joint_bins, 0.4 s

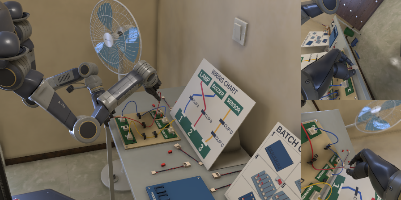R joints 15 48 -36 74 54 -73 -81, 619 -43 128, 54 3 -84, -6 100 0, 2, tips 15 36 124, 16 61 126, 7 45 65, -10 43 58, -21 41 52. L joints -25 11 -1 104 27 -84 -65, 395 -35 34, 28 -1 -96, 0 100 -1, 3, tips 15 -34 125, 16 -59 126, 6 -43 69, -10 -41 61, -21 -40 56. Torso joints 531. Base. Camera 210 -1248 814, 26 84 -48, 96 -30 1

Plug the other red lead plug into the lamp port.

125 138 131 109 144 117 112 0 128 128 128 128 128 128 128 128 128 128 128 128 128 128 128 121 140 119 130 105 152 124 0 128 128 128 129 129 128 128 128 126 127 127 126 128 127 126 128 128 128 128
